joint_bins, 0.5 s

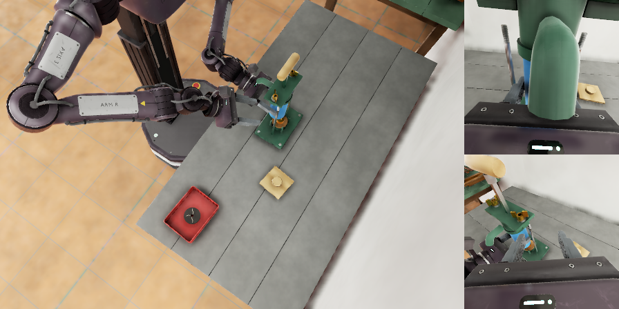R joints 83 78 -119 129 2 -15 72, 480 -140 1066, 66 56 -50, 65 -76 0, 60. L joints 8 8 -70 82 65 -19 17, 506 -5 925, 97 1 -25, 1 -100 0, 57. Torso joints 854. Base. Camera 697 -558 1974, -20 28 -94, 83 56 -1

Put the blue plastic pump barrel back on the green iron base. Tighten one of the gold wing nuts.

128 128 128 128 128 128 128 138 133 124 133 117 120 129 135 92 128 128 128 128
